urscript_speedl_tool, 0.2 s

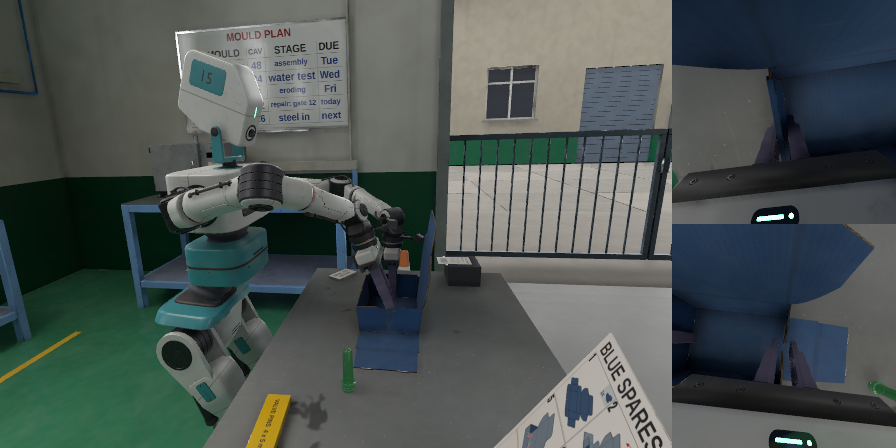R 128 448 951, 35 93 -7, -21 1 -98, 20. L 170 529 1181, 1 100 1, -19 1 -98, 13. Base. Camera 544, -1 23 97, 100 4 0

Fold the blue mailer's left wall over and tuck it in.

speedl(in_tool([-0.030, -0.126, -0.138, 0.50, -0.02, 0.64]), a=5) # right
rq_move(221) # right
speedl(in_tool([0.003, 0.004, 0.000, 0.00, 0.00, 0.00]), a=5) # left
rq_move(234) # left
set_base([0.000, 0.000, 0.00])
